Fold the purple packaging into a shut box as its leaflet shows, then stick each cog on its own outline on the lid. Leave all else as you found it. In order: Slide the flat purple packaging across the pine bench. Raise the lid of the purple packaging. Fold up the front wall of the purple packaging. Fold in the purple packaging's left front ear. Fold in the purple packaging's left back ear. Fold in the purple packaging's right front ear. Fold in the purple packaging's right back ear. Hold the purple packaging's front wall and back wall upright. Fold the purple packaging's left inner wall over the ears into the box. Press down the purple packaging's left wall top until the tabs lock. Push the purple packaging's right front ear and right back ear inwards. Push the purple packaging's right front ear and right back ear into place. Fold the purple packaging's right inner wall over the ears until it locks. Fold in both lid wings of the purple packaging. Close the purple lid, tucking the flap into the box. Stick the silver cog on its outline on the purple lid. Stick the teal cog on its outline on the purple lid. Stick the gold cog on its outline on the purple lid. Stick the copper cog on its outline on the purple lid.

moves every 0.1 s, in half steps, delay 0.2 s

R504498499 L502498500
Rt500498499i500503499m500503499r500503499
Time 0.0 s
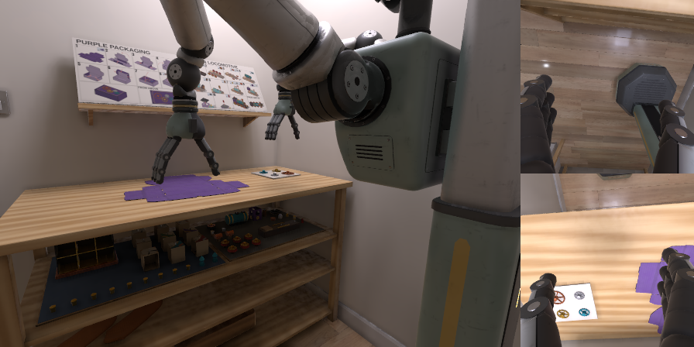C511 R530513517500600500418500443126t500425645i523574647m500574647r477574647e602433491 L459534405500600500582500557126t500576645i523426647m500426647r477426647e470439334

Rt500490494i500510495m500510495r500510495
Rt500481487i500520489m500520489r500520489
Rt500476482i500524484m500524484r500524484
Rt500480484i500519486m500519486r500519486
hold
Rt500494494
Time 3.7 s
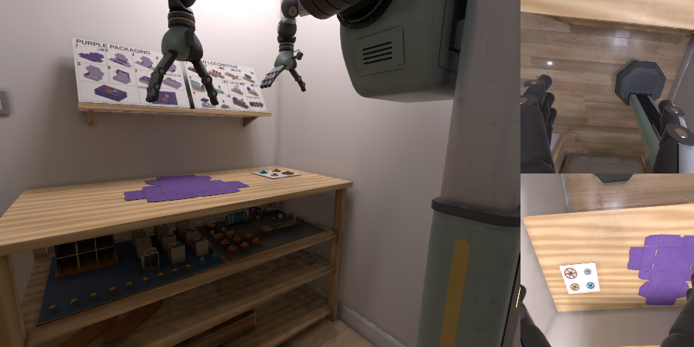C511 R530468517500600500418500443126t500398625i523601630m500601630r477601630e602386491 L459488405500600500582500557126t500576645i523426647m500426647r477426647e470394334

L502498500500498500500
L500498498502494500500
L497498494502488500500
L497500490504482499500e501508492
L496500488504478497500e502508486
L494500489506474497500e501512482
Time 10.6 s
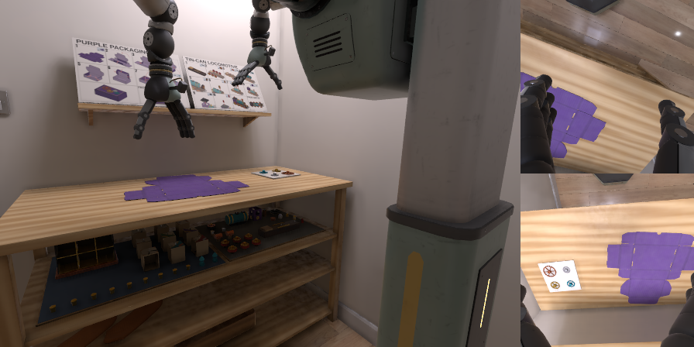C511 R500468504500600500418500443126t500398625i523601630m500601630r477601630e576386479 L434510426501600500437500422126t500576645i523426647m500426647r477426647e427415359

B507537500
B504526500
B502514500
L510494501
hold
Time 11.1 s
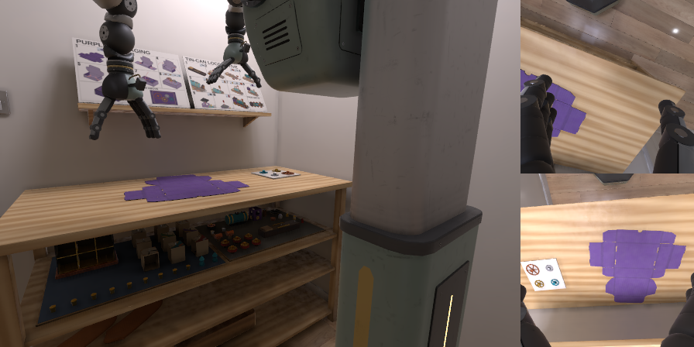C511 R481468495500600500418500443126t500398625i523601630m500601630r477601630e556386470 L415510418501600500437501422126t500576645i523426647m500426647r477426647e405414350

hold
hold
hold
hold
hold
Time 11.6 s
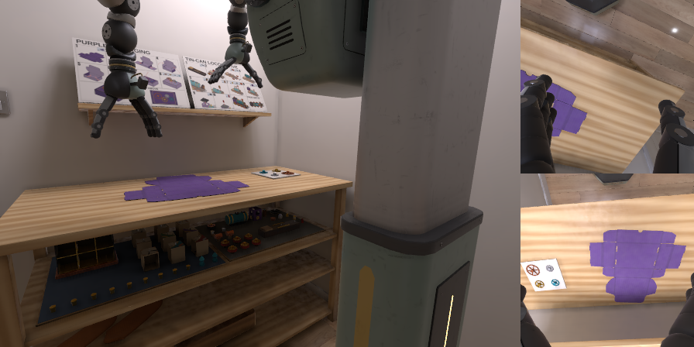C511 R483468496499600500418500443126t500398625i523601630m500601630r477601630e554386469 L416509418500600500437500422126t500576645i523426647m500426647r477426647e405414349

hold
hold
hold
R491536509503498504500 L474522514507506493500t500496500i500504500m500504500r500504500
R477572519507494507500 L442548530514512488500t500493500i500507500m500507500r500507500
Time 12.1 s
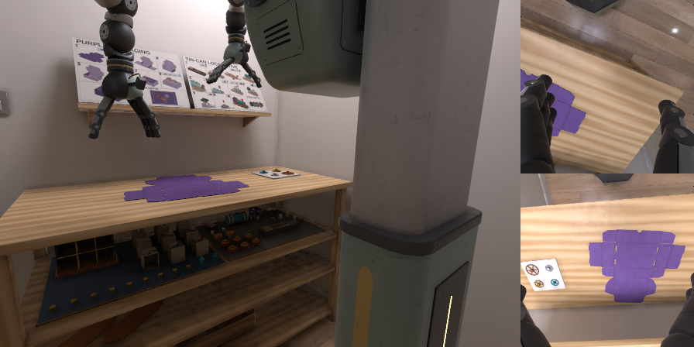C511 R482467496500600500418500443126t500398625i523601630m500601630r477601630e554386469 L416510418500600500437500422126t500576645i523426647m500426647r477426647e404414349

R466596529507492509500 L428560536516516486500t500490500i500510500m500510500r500510500e483558496
R463602536510492511500 L434554536516516486500t500490500i500510500m500510500r500510500
R465606537512490512500 L462530519511508492500t500491500i500510500m500510500r500510500
R467610535512490514500 L491506505506502499500t500492500i500510500m500510500r500510500
R467612535512490514500 L506494499t500494500i500511500m500511500r500511500
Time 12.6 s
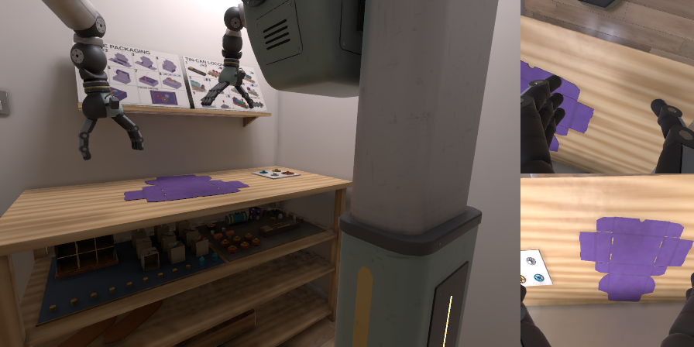C511 R473490503493600507421498438126t500398625i523601630m500601630r477601630e551397476 L400522426513599511430516430108t500564645i523438647m500438647r477438647e401425348

R465616537512490514500e474592528 Lt500494500i500511500m500511500r500511500
R463616538512490514500e476604528 Lt500493500i500511500m500511500r500511500
R463618536512492512500 Lt500492499i500511500m500511500r500511500
R468614531512492510500 Lt500491499i500512500m500512500r500512500
R473608526512492510500 Lt500491500i500512500m500512500r500512500
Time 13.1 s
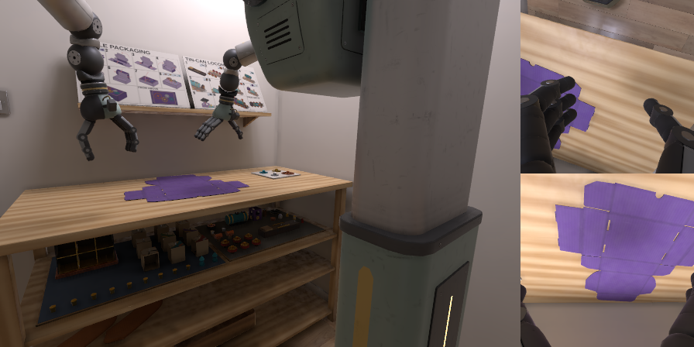C511 R462521513480597515428496431126t500398625i523601630m500601630r477601630e545419484 L400522426512598512430517431083t500555646i523455647m500455647r477455647e401426347

R482596519e480594499 Lt500490500i500506500m500506500r500506500
R490592514505496505500e477588493 Lt500490500i500505500m500505500r500505500
R495584509505498503500 Lt500490500i500504500m500504500r500504500
R498574502 Lt500490500
R502564498e490564485 Lt500497499
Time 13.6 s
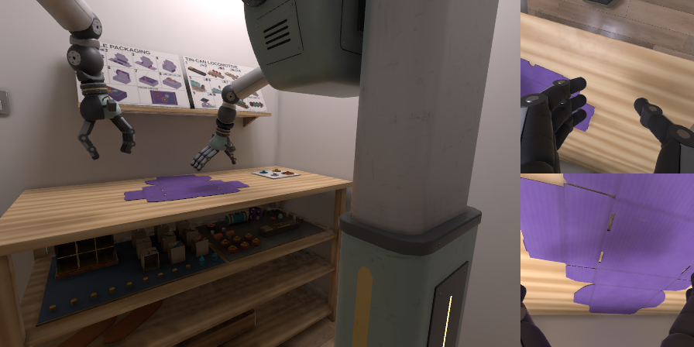C511 R456550520474594520431497427126t500398625i523601630m500601630r477601630e538443484 L400522426512598512430517431058t500542645i523467647m500467647r477467647e401426347

R504554499e494558485 Lt500489498i500507499m500507499r500507499
R504530499500500502500 Lt500498500i500501500m500501500r500501500
Lt500498500i500501500m500501500r500501500
Lt500500501i500497500m500497500r500497500
hold
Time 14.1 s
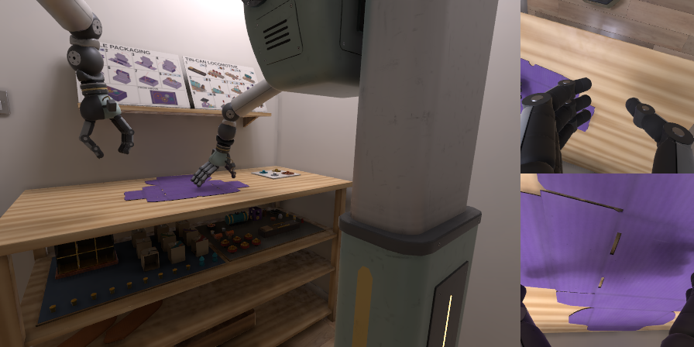C511 R456564520473594521431497427126t500398625i523601630m500601630r477601630e536456481 L400522426512598512430517431043t500533644i523472647m500472647r477472647e401426347

Lt500499500
hold
hold
R506496497
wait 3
R500512502
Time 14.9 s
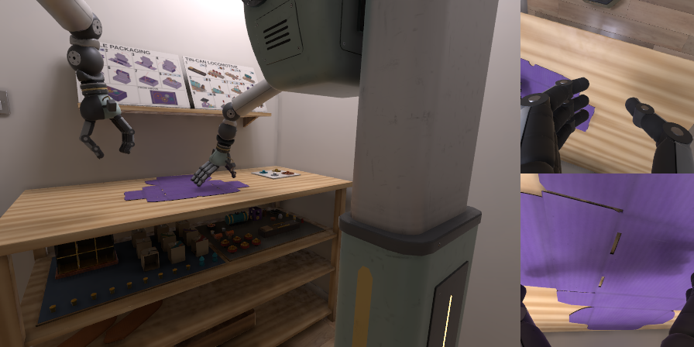C511 R456563520473594521431497427126t500398625i523601630m500601630r477601630e536456481 L400522426512598512430517431045t500532645i523469647m500469647r477469647e401426347

R499526504
R500528500
R504522499
R504516499
R506516497i500501499
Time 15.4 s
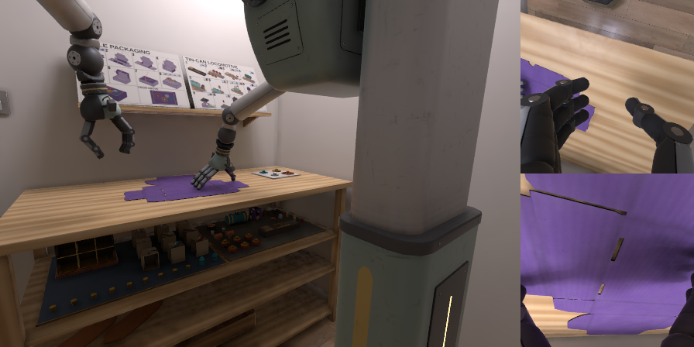C511 R455568520473594521431497427126t500398625i523601630m500601630r477601630e534460479 L400522426512598512430517431045t500532645i523469647m500469647r477469647e401426347

R504514497
R504514497
hold
hold
R518514483502498498500t500499500 L503510520510496497500
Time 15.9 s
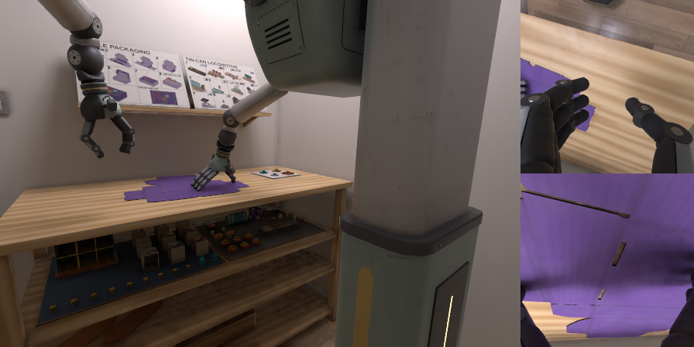C511 R455569520472594520431495427126t500398625i523603628m500601630r477601630e534462478 L401522426512598512430517431045t500532645i523469647m500469647r477469647e401426348

R534514469 L504522540519490491500
R554516450501496496500 L503528548525486490500
R568514436501494494500e555494535 L503528550527484490500
R580514424499492494500t500501501 L504530554531484488500
R584514421499492494500t500502501i500499501 L504532558532484485500
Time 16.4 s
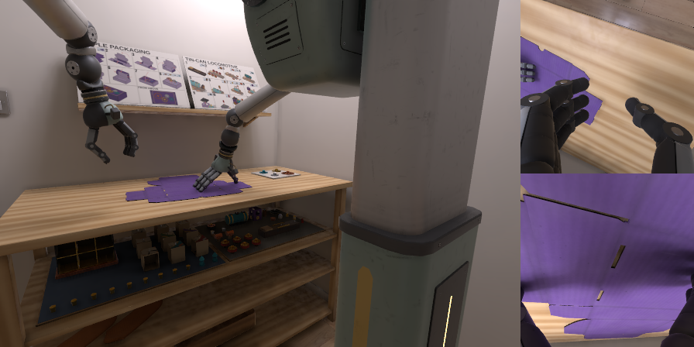C511 R460569515472594520432495427126t500396624i523603628m500601630r477601630e540459483 L400526433516596524435529429045t500532645i523469647m500469647r477469647e400430346

R584512421499492492500 L503536562532484483500
R580512422499492494500t500502502i500498502e543494516 L501538564532484481500
R580512422499492494500e542496514 L501538564534484481500
R580510424497494494500i500496503e536498511 L503536562534484481500
R573510431497494494500i500495504 L505536562531486479500
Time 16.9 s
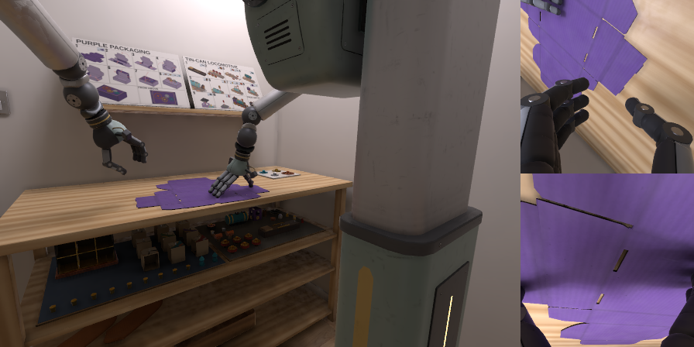C511 R479570496475595517436497424126t500397624i523605626m500601630r477601630e557456491 L401536450524582552452557433045t500532645i523469647m500469647r477469647e399443345

R564510440499494496500t500503502i500494504 L505536562531488479500
R552510454499494496500i500495504 L504536560529488480500
R540510466i500495504 L504534556527490480500
R523510481t500503502 L503530550526492482500
Ri500495504 L504526544522492485500
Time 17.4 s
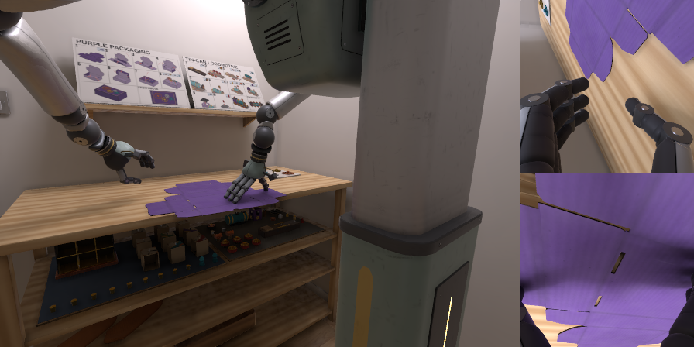C511 R495570480477596514439496421126t500397624i523603628m500601630r477601630e566455494 L401546468529559576473581448045t500532645i523469647m500469647r477469647e402461351

L504514526513494490500
Ri500494504 L503502508506498497500
R511510494
hold
R510510497
